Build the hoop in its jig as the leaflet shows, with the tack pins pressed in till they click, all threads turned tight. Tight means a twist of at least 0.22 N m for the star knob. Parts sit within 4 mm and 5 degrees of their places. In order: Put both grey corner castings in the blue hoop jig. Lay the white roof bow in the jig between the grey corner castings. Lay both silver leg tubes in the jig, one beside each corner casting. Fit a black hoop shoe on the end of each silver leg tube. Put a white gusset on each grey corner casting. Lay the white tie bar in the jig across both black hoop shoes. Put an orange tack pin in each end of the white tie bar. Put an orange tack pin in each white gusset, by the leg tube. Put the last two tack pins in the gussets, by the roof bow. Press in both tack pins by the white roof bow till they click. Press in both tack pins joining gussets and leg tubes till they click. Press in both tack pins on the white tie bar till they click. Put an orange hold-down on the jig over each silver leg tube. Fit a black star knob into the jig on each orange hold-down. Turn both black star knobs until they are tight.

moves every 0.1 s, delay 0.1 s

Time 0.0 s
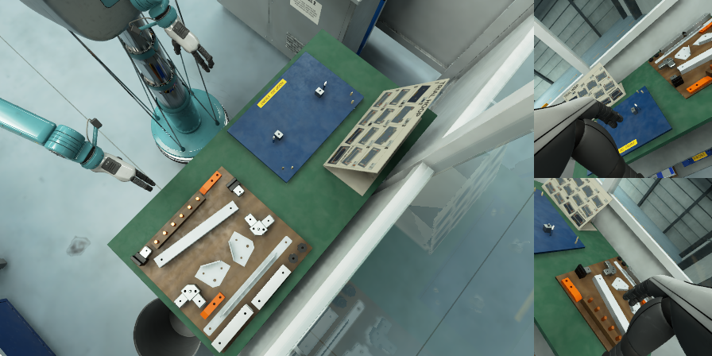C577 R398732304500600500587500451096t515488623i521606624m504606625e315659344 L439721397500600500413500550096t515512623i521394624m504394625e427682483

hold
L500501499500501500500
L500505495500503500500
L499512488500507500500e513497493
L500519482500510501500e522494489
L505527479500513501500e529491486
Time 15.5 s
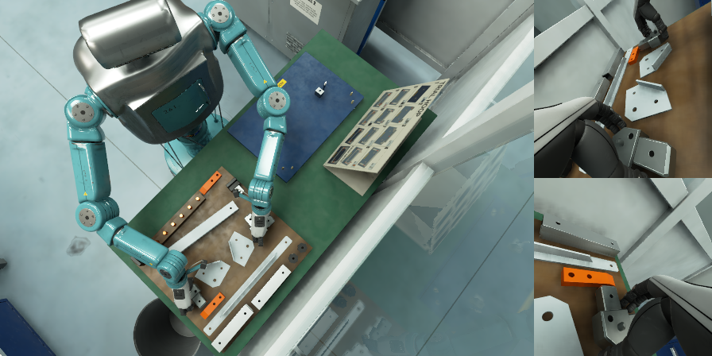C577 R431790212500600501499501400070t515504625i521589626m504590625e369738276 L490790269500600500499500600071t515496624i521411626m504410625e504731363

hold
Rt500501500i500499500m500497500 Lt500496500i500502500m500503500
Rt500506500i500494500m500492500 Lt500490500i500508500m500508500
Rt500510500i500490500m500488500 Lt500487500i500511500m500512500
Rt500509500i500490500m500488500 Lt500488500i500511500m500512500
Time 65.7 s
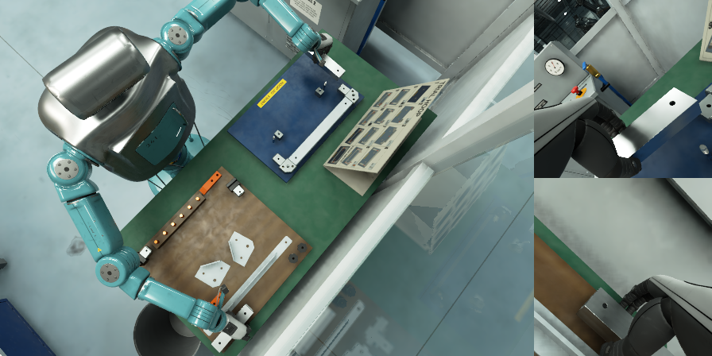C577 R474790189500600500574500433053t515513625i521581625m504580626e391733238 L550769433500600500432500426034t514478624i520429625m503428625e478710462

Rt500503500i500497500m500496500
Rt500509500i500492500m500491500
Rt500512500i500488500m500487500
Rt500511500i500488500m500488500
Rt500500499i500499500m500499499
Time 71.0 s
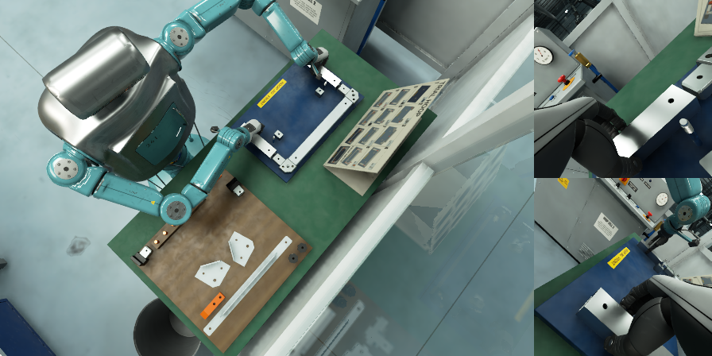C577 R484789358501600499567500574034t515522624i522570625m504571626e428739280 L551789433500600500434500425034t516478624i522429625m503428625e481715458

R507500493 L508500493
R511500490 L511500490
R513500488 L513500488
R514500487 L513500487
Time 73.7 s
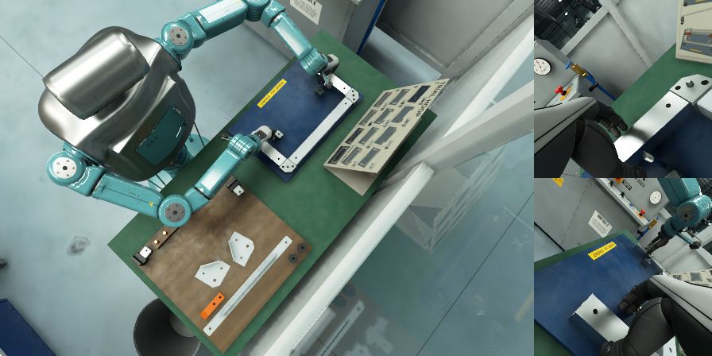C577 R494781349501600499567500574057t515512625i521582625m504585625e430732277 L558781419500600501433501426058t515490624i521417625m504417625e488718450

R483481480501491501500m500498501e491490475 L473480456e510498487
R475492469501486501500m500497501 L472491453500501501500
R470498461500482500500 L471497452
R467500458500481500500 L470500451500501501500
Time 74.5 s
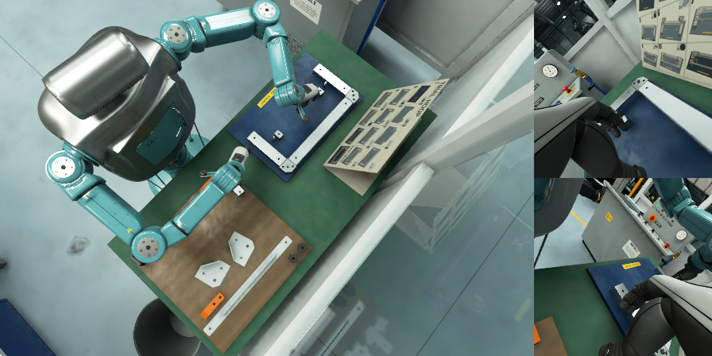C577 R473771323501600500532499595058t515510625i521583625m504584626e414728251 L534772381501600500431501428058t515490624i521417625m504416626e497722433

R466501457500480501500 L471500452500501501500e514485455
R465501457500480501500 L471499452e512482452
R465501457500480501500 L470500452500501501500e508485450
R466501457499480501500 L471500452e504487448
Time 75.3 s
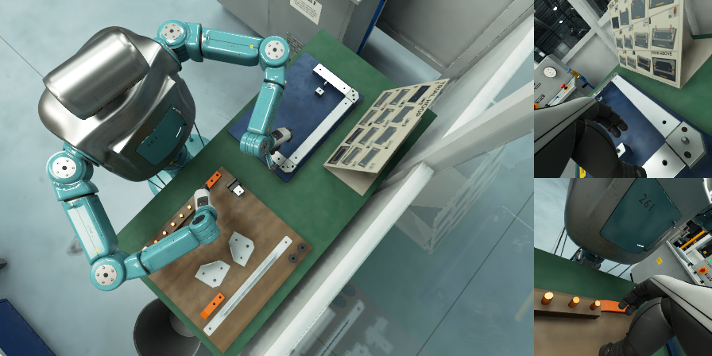C577 R444771286501600500475500597058t515510625i521583625m504584626e389727235 L509772340501600501428501430058t515490624i521417625m504417626e504710391

R465501457500480501500 L471500454e480477448
R466501457499480501500 L473500456500501500500e477484453
R466501457499480501500 L478500464500501500500e480495464
R466501456499480500500 L485500476e486500477
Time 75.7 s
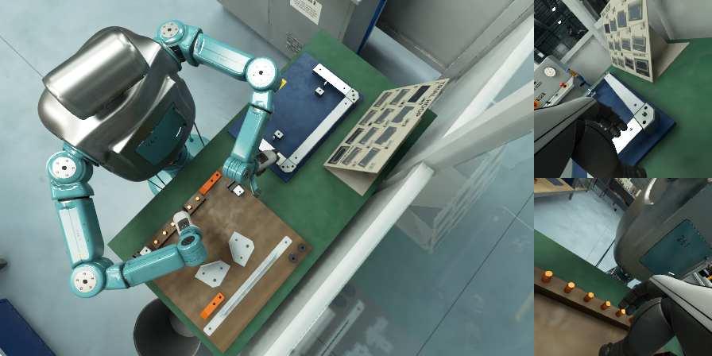C577 R429771268501600501448500585058t515510625i521583625m504584626e378724231 L497772320501600501427501431058t515490624i521417625m504416626e495702368

R467501458499481500500e475488495 L492500487
R469501461499482501500e479485496
R475500468500486501500e483485497
R483500479500490501500e489488498
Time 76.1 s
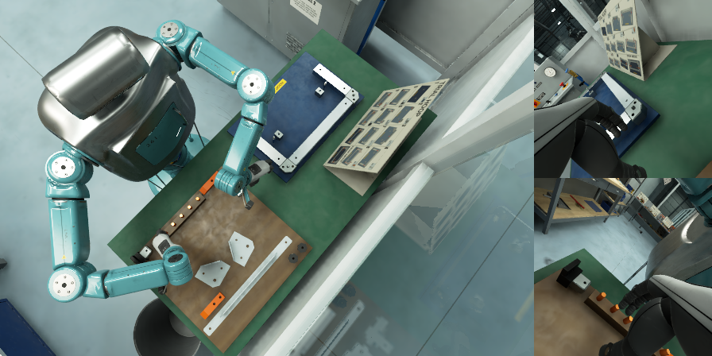C577 R415771250501600501426500568058t515510625i521583625m504584626e367719229 L493771313500600501427501431058t515490624i521417625m504417626e491701361

R490500488499494501500 L500500500500501500500
L500500500
hold
R500501500500500500500
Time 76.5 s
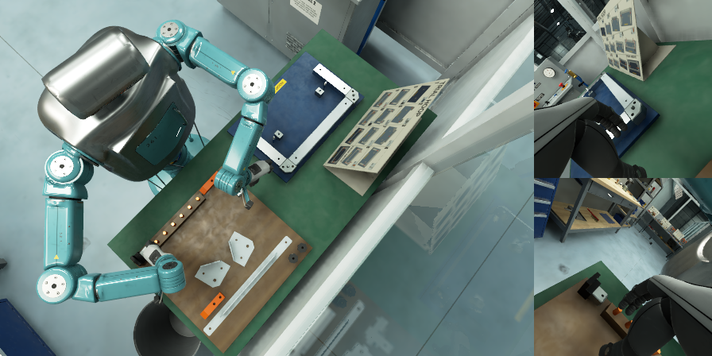C577 R410771244500600500420500560058t515510625i521583625m504584626e364716228 L493772313500600500427501432058t515490624i521417625m504417626e491701361

hold
hold
B497497500
B487489500
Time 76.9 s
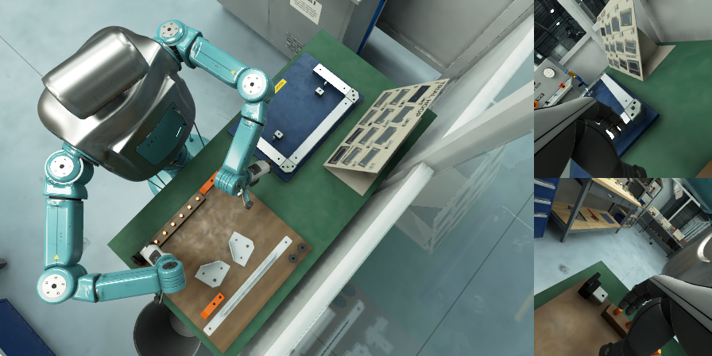C577 R410772244500600500420500560058t515510625i521583625m504584626e364716228 L493772313500600500427501432058t515490624i521417625m504417626e491701361

B476479499
B467472499
B464469499
B467472500
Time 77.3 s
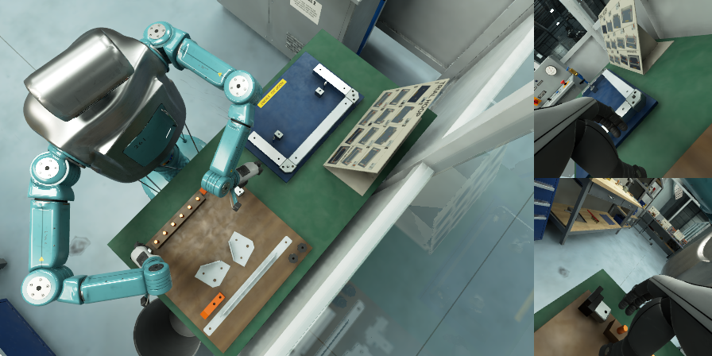C577 R398772242500600500420500560058t515510625i521583625m504584626e351716226 L480772311500600500426500432058t515490624i521417625m504417626e479701359

B477480500
B489491500
hold
hold
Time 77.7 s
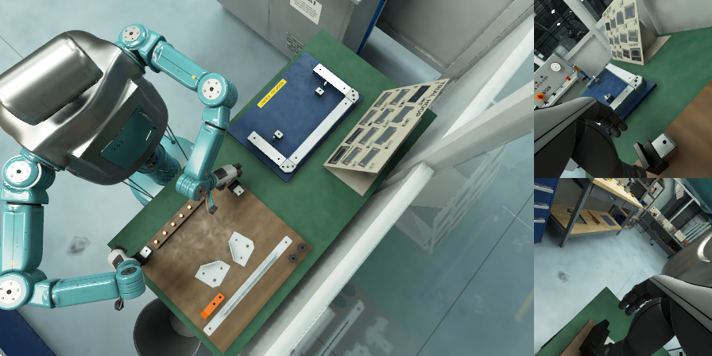C577 R383772240501600500420500560058t515510625i521583625m504584626e337716225 L465771309501600501426501432058t515490624i521417625m504417626e465701357

hold
hold
hold
hold
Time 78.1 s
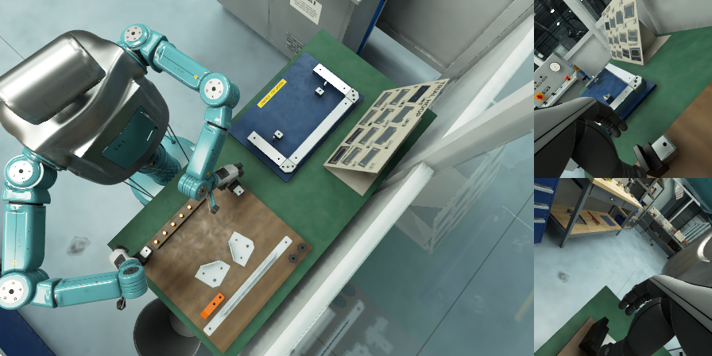C577 R384772241500600500420500560058t515510625i521583625m504584626e338716225 L467772309500600501426501432058t515490624i521417625m504416626e465701358

R500506500 L500506500
R499512501499501500500 L499512501
R499515501 L500515501
R499513500 L500513500
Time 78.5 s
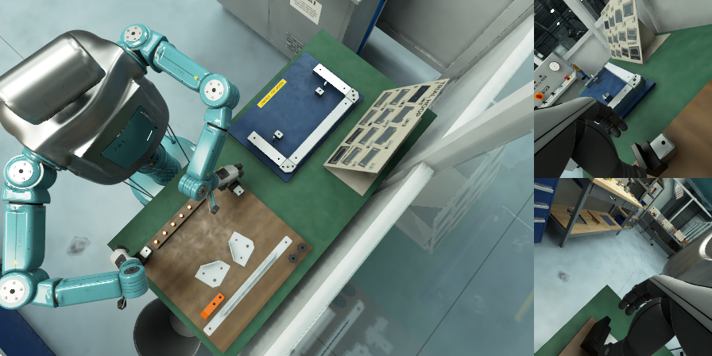C577 R384774241500600500421500561058t515510625i521583625m504584626e338717225 L466774310500600501426501432058t515490624i521417625m504417626e465703357

R500507500 L500508500499500500500
R500502500
hold
hold
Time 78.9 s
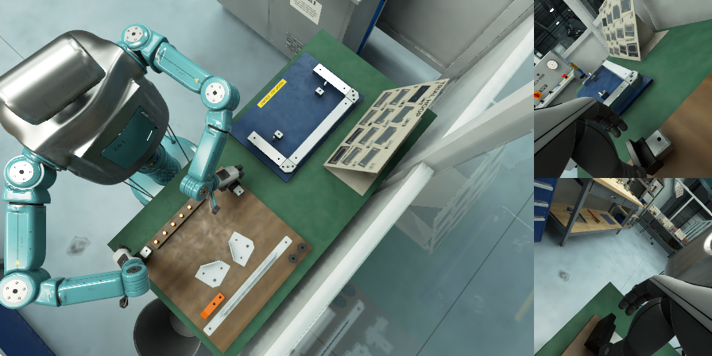C577 R384778241500600500421500561058t515510625i521583625m504584626e338718225 L466778310500600500426500432058t515490624i521417625m504416626e465705357

hold
hold
L501499499
hold
hold
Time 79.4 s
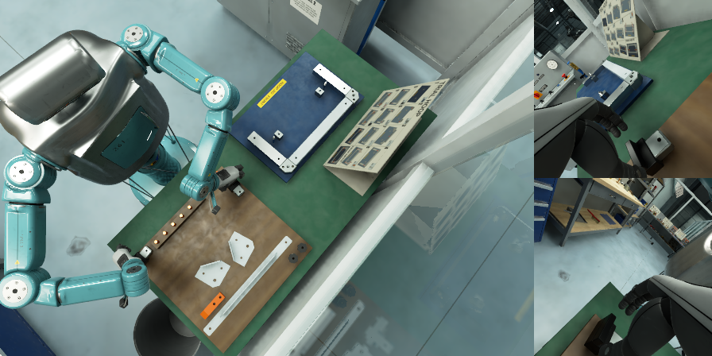C577 R384778241500600500421500561058t515510625i521583625m504584626e337718225 L467777309500600500426500432058t515490624i521417625m504416626e465705357

hold
R501503500 L499503501500499500500
R501507501501501500500 L499507501
R500513501 L500514501
R500518500 L500519500
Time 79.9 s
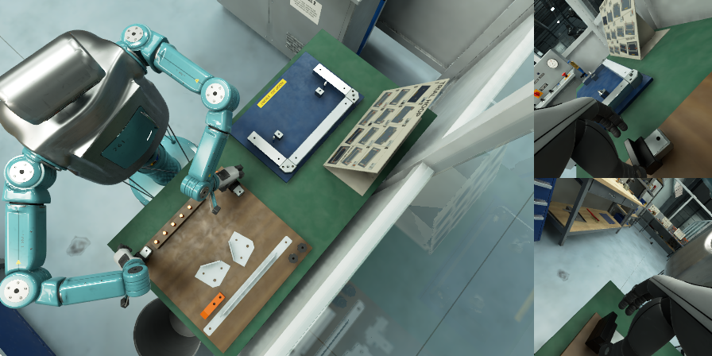C577 R384780241500600500421500562058t515510625i521583625m504584626e338719225 L466779310500600500427500432058t515490624i521417625m504417626e465706357

R500521500 L500521500
R500520500 L500520500
R500514500 L500515500
R500509500 L500509500
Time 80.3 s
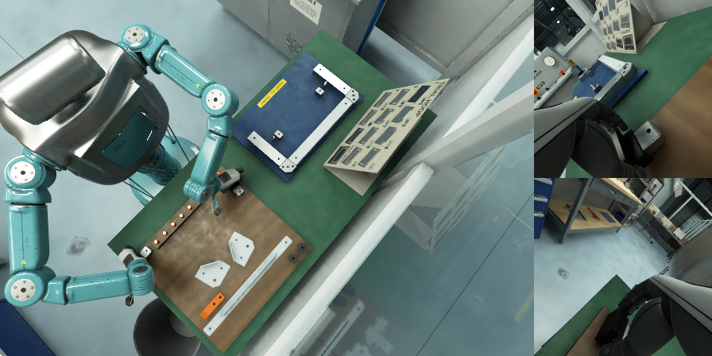C577 R384788241500600501421500562058t515510625i521583625m504584626e339722226 L466788310500600500427500432058t515490624i521417625m504417626e464711356

L500504500
hold
hold
Rt500504500i500494500m500494500 Lt500494500i500506500m500506500
Rt500510500i500489500m500488500 Lt500488500i500511500m500511500
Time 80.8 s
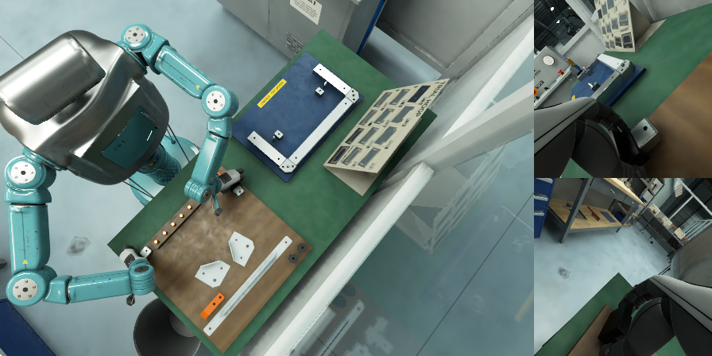C577 R384789241500600500421500562058t515510625i521583625m504583626e339723226 L466790310500600500427500432058t515490624i521417625m504417626e464713356

Rt500511500i500488500m500487500 Lt500487500i500512500m500512500
Rt500511500i500489500m500492500 Lt500489500i500511500m500511500
Rt500503499i500498499m500498499 Lt500495499i500503499m500501499
Rt501515497i500492498m500496498 Lt501484497i499508498m500503498
Rt502525494i499486496m500492497 Lt502473493i499514496m500506497
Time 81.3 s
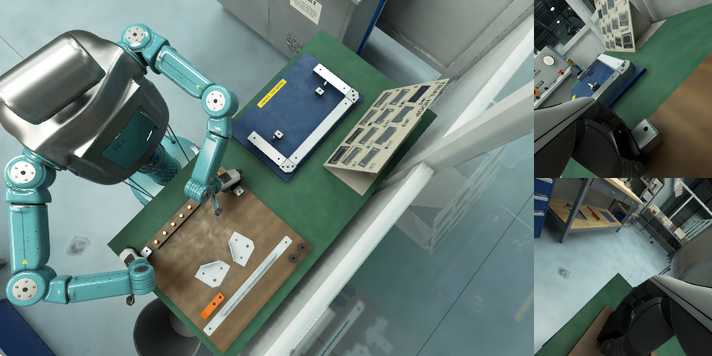C577 R384789241500600500421500562042t515516625i521573626m504574626e339723226 L467789310500600500427500432042t515483625i521426626m504426626e464713356

Rt502528493i499483496m500491497 Li499516496m500508497
R501496501t502529492i499481495m501488496 L500497501t503472492i499519495m500512497
R502490503500501500500m501488497 L501491503e502491502
R506480509500503500500 L504480509t502472492
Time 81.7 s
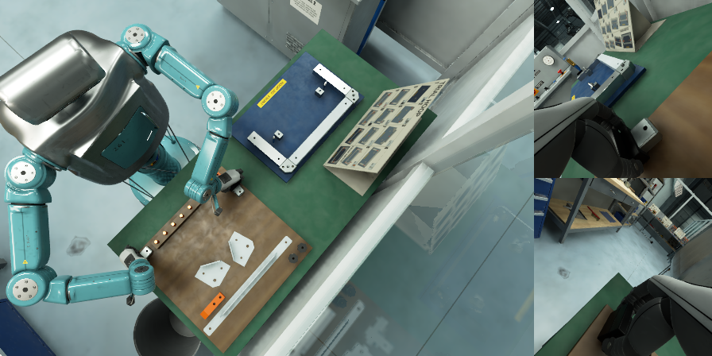C577 R384789241500600500421500562040t516518624i520573625m504574625e339723226 L466789310500600500427500432040t515481624i521426625m504425625e464713356

R511468517500507500500 L509469518500499501500m501511497
R517462526500511500500e509488498 L514463527
R522463533500514500500e513488499 L518463534e517467534
R525471538500516500500e518493501 L520470539501499500500e514465536
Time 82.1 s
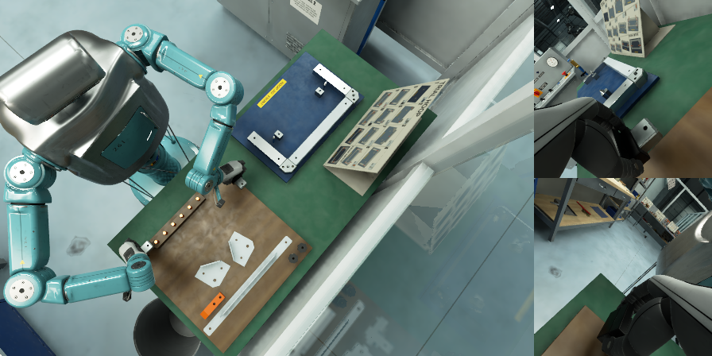C577 R390775250500600500430500571040t516519624i520573625m504574626e343718225 L471776319499600499428499431040t516481624i520426625m504426625e471700368

R527481542501517500500e521498502 L522479544e512473542
R529489545501518500500e523502503 L523489547501499500500e512485547
R531495546501519500500e525504505 L524495548500499500500e511492549
R531499546501520500500e525504506 L524498548500498500500e508496549
